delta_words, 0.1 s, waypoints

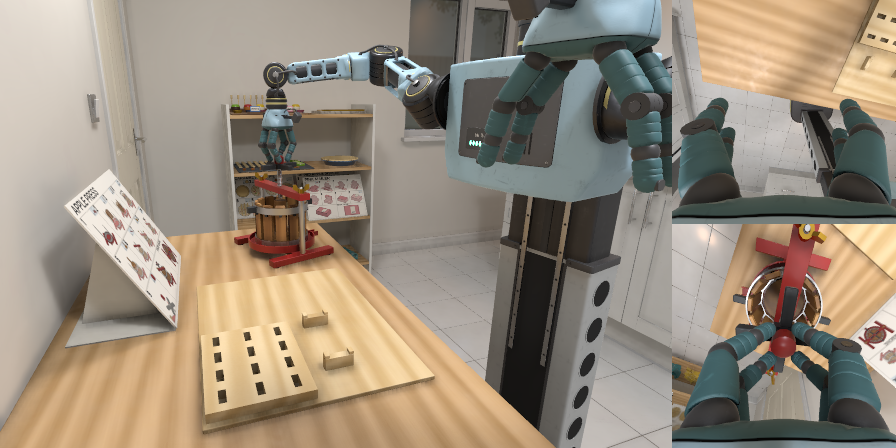R -165 151 1192, 0 100 0, -64 0 -77, 15, tips 19 -16 131, 19 16 131, -19 16 131, -19 -16 131. L 191 45 339, 0 100 0, -51 0 86, 112, tips 19 66 131, 19 -66 131, -19 -66 131, -19 66 131. Base. Camera 1212, 0 28 96, 100 0 0

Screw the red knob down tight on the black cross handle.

R right 0 ccw 50 close 1t500500500i500500500m500501500r500500500 L right 0 tipaway 0 B500500500
